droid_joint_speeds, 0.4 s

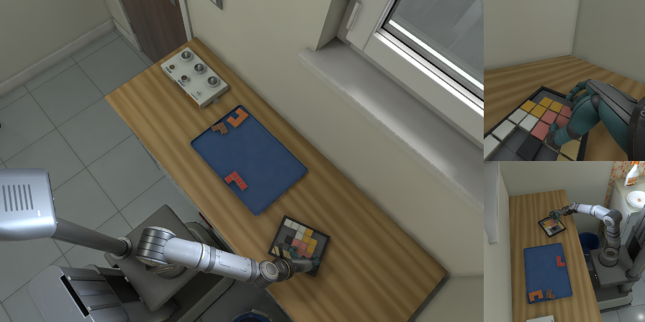R joints 27 4 -27 114 61 28 -23, 422 -315 40, 56 27 -79, 44 -90 0, 35, tips 14 6 94, 13 71 94, 6 36 58. Torso joints 375. Base. Camera 195 -253 1119, 25 28 -93, 74 -67 0

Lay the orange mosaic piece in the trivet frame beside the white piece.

[-0.18, -0.04, 0.16, -0.16, -0.46, 0.43, -0.18, 0.57, -0.001, 0.001, -0.002, -0.002, 0.002, 0.000, 0.000, 0.000, 0.010, 0.000, 0.000, 0.000, 0.000]
